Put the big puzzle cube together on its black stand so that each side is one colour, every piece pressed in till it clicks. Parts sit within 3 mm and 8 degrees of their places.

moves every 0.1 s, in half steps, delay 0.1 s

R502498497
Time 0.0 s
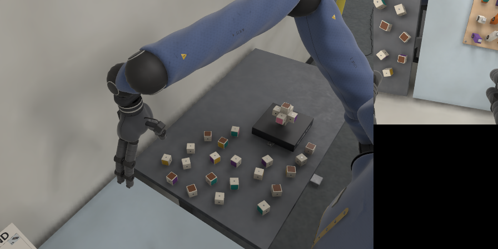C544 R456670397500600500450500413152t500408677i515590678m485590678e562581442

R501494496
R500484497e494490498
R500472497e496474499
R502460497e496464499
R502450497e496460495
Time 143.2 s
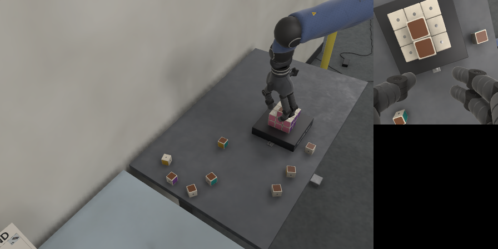C544 R564710477507600502546499411048t500462677i515533678m485533678e659592475

R385516472508526500500e383516488
R385518472508526502500e386520484
R387520474508526502500e387524481
R387520474510526503500e386528476
R385522474509526505500e388530470
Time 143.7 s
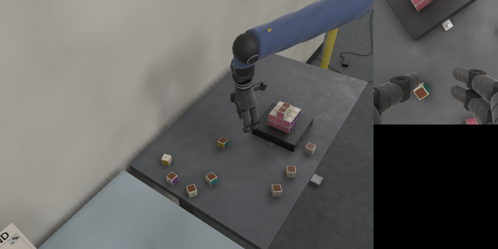C544 R532715471508599507522505403045t500465676i515533678m485533678e626597469

R384522476509526505500
R386522476511526505500
R386524476511526505500
R385524478509526505500
R385526478509526505500e389544437
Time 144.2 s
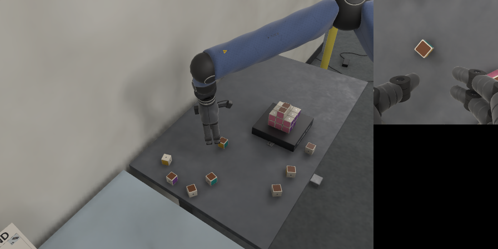C544 R504722465508599512499512401045t500465676i515533678m485533678e601604460

R386526476511526505500
R386526476511526505500
R387528479510526507500
R393528480510524507500
R419522484509516505500e417544415
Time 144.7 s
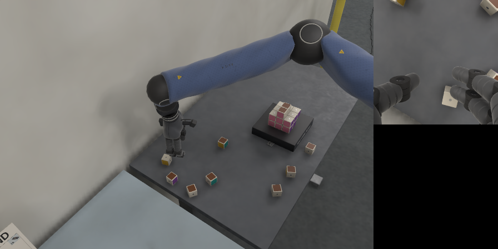C544 R469730459508598517471519406045t500465676i515533678m485533678e566621434

R447516488505508504500e445522433
R475502494505504504500
R494498500
hold
hold
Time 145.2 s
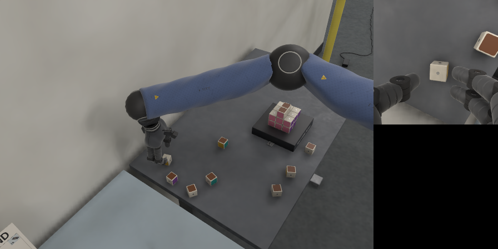C544 R459734457508598520465522409045t500465676i515533678m485533678e559623425

hold
hold
R502496499
hold
hold
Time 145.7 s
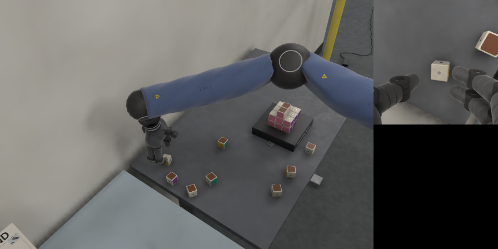C544 R459733457508598521465522409045t500465676i515533678m485533678e559623426

R502498499
hold
hold
R501514496
R501532496
R501540498
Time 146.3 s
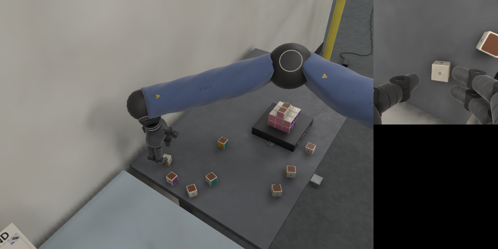C544 R460736457508598521465522409045t500465676i515533678m485533678e559625426

R502536501t500503500i500497500m500497500
R502526499i500497499
R503514497i500496500m500497500
R501506496t500505500i500495500m500495500
R501502498m500495500
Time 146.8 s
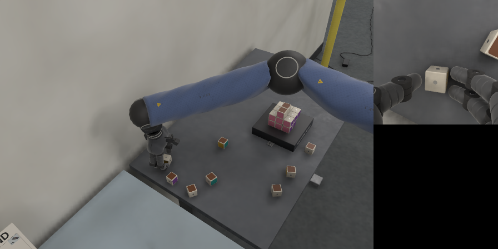C544 R460744457508598521465522409039t500468676i515530678m485530678e558629427

Rt500505500i500495500m500495500
Rt500504500i500495500m500495500
R502498499t500499500i500499500m500499500
Rt500503499i500498499m500498499
Rt500506498i500496498m500496498
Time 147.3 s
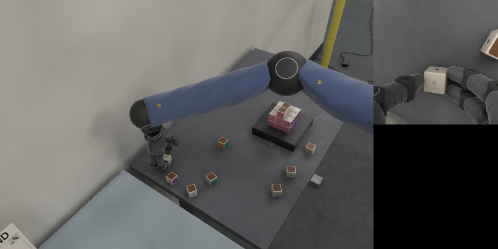C544 R460744457508598521465522409031t500472677i515525678m485525678e558629427

Rt500509497i500495498m500495498
R501496496498498499500t500507498
R504486493t500507498i500495499m500495499
R514472489500494500500m500494499
R535454479496482499500
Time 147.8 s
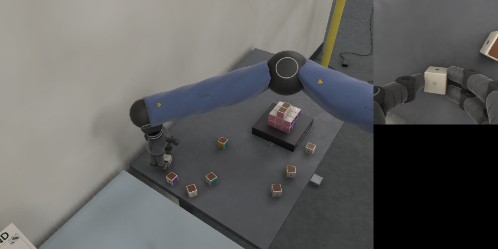C544 R460743457508598520466521408029t500474676i515525678m485525678e559629428

R561440472493468496500e554426541
R585438473491456495500
R602446474489446495500
R614456482487444494500
R618466490487444494500
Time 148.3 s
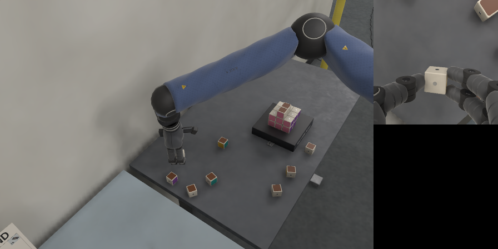C544 R477730451504598517499517402028t500474676i515525678m485525678e577608442

R620472496489442495500e611448563
R621478499489442497500e612452557
R623482501489442497500
R622486505490442497500
R622490512490442497500
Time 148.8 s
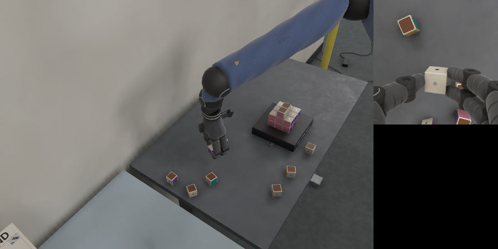C544 R510723450500600510550509414028t500474676i515525678m485525678e609592458

R621492515492442500500e620478538
R622494518492442500500e624482533
R622496518492444500500e624490531
R619498521493444502500e627496528
R618500525495442503500e630502525
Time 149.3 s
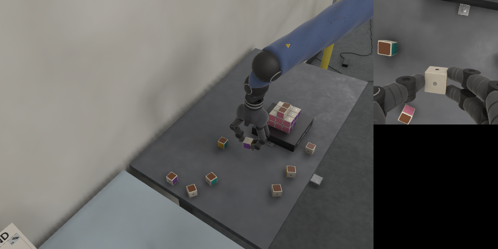C544 R543722454496600502588505452028t500474676i515525678m485525678e643586469

R618502531495442503500e630508520
R615504535494444505500e631512514
R612506538496444505500e631518510
R613508542498442506500e628524505
R606510549498442508500e623528500
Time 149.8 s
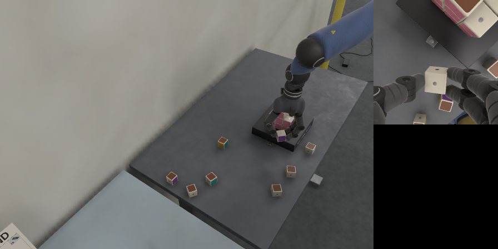C544 R575723464491599495599509505028t500474676i515525678m485525678e681588473

R602512558498444508500e614532497
R592516568500444508500e600534495
R581518577502444509500e585540496
R561520587502446509500e568566510
R543522594502450509500e547584523
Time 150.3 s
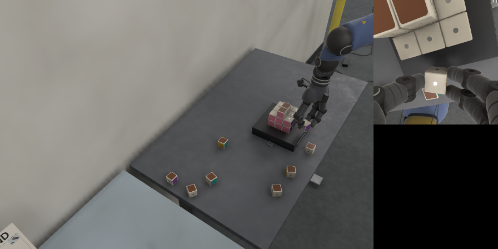C544 R602728481487598488581518555028t500474676i515525678m485525678e711596472

R522520578500464506500e522572523
R507512552501478504500e505550518
R497502524e497528511
hold
R499496498502500499500
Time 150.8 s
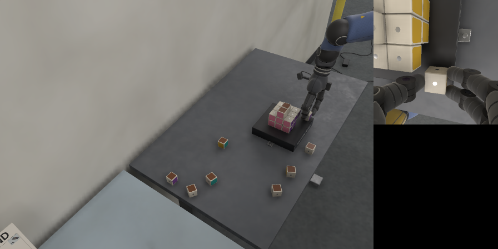C544 R608733499485597483561522576028t500474676i515525678m485525678e718612476

hold
R499498498502500499500
R495502496504500493500
R490504497505500489500e462502514
R490504497505500491500e475514513
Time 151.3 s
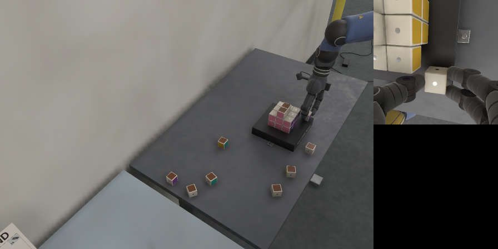C544 R607733499489598486561518577028t500474676i515525678m485525678e714611477

R497504497t500504499m500495498e493522510
Rt500501500i500498500m500498500e502524507
R501500496t500499500i500501500m500501500
Rt500498500i500503500m500502500
R499498498t500497500i500504500m500504500
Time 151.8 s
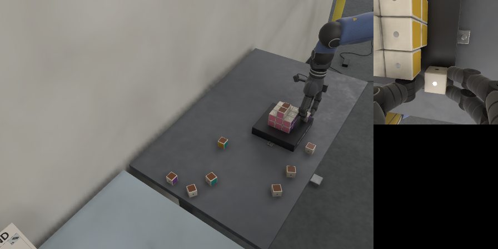C544 R607735499491599487562515577030t500473676i515525678m485525678e713614479

Rt500497500i500504500m500504500
Ri500503500m500504500
Rt500498500
R501496496e503512503
R509494490e514520502
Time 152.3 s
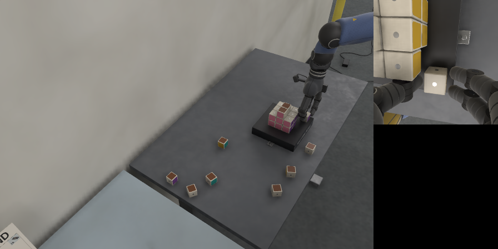C544 R607735499491599487562515577038t500469676i515530678m485530678e713614479

R517494484e525524499
R525494478
R528494477500496500500t500503501i500495500m500495500
R524496489508480500500t500504501
R516502503516462501500t500504500i500495500m500494500
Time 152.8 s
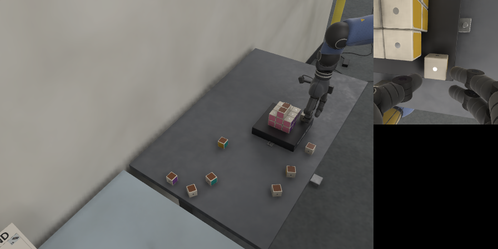C544 R612734495491599487561515578038t500469676i515529678m485530678e720618478

R507504512519450499500t500506500i500495500m500494500
R500504515519450499500t500503499i500498499m500498499e492488500
R498502512517462499500t500506499i500496499m500497499
R496500505511476499500t500501500i500499500m500499500
R482498497504490499500t500503499i500497500m500497500
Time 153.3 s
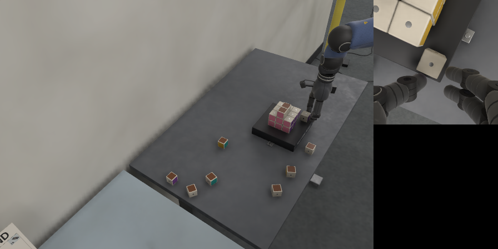C544 R614735499493600500526501597025t500476676i515523678m485523678e720616477

R466498494502498501500t500500501i500499501m500499501
R457498491t500502500i500499500m500499500
R455498491t500499500
R457496491t500499500
R459496490e458490508
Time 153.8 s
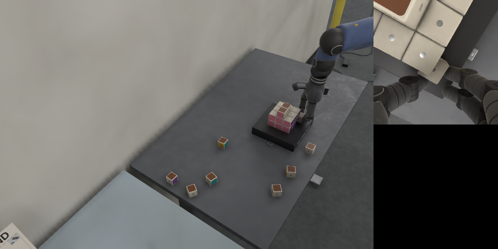C544 R605736498494600502521499598021t500478676i515521678m485521678e712614479

R468498488
R476496491
R481496494
R481496494
Rt500498501
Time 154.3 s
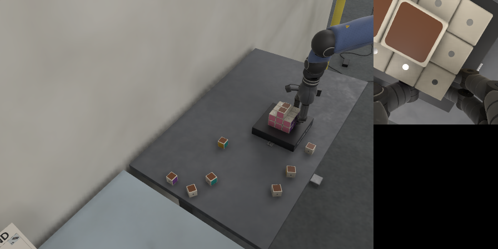C544 R599736496494600502521499598021t500479676i515523678m485521678e704612480

Rt500497501
Rt500496502i500496500
Rt500495502i500495500
R484494499t500490502i500499500m500505500
R492492500t500482501i500505499m500510500
R500488500t500480501i500507499
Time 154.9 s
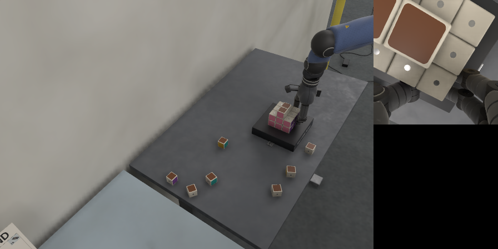C544 R599736496494600502521499598021t500479676i515525679m485522678e704612481

R518472501t500485500i500506499
R535452500500504500500t500493500
R533424493500508500500t500504500i500501500
R515400484500510500500t500508500e523462478
R488392471501512498500
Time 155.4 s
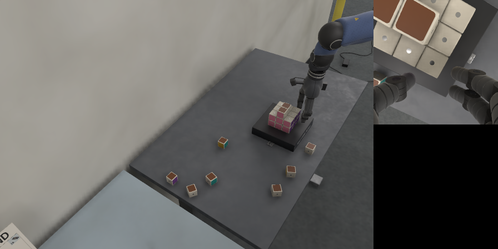C544 R603726496493600502524499597049t500460677i515532678m485531678e712610478

R460398461499514496500
R433418453499516498500
R414440447499516498500e419452499
R402462443499514498500e402456500
R394478443499514498500e394470504
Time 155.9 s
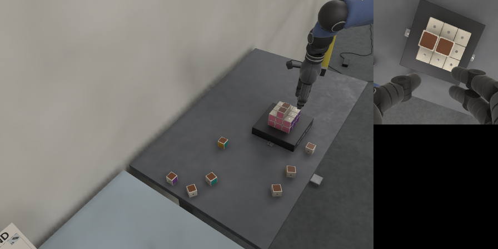C544 R591703486494600503537499593042t500467677i515532678m485531678e702595474

R391492444498514499500e390484505
R391504446500514500500e390490505
R391510446500514500500e389498502
R390514448499514502500e389504500
R392520449499514502500e390512498
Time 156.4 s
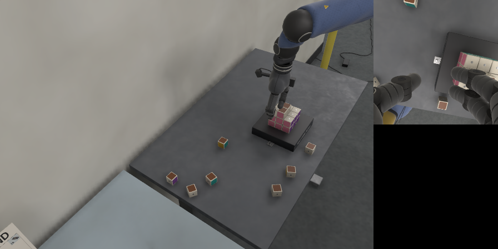C544 R559702470497600503550499586042t500467677i515532678m485531678e664589474

R394522451501514502500e389514494
R394528451502514501500e386520489
R394530451499514502500e388524485
R391532453499514502500
R393532453501516502500
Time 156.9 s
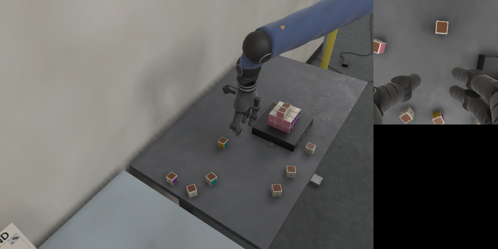C544 R532709459498600503560499580042t500467677i515532678m485531678e638592470

R395534454502516501500
R395536454502514501500
R395538454501514502500
R396540456501514502500
R396540456501514502500e395544452
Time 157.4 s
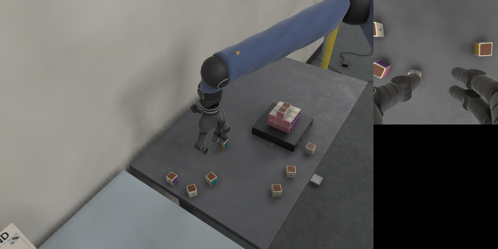C544 R503720446499600504571498570042t500467677i515532678m485531678e607601461

R396542456501514502500e397544446
R398544457502514501500
R405542461502512501500
R426534467501508502500
R450520479503506503500
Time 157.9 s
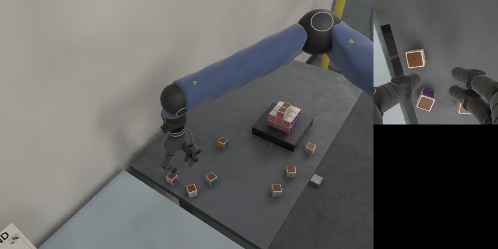C544 R475732435501600504580497560042t500467677i515532678m485531678e579613445

R478508491
R493500496501500502500
hold
hold
R502512501
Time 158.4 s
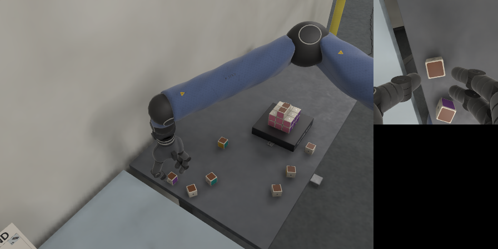C544 R468735432499600505581498558042t500467677i515532678m485531678e573617441

R502526499
R502536499
R502534499t500503499i500497500m500497500
R501524498t500504499i500498500m500498500
R501514498t500504500i500497500m500497500
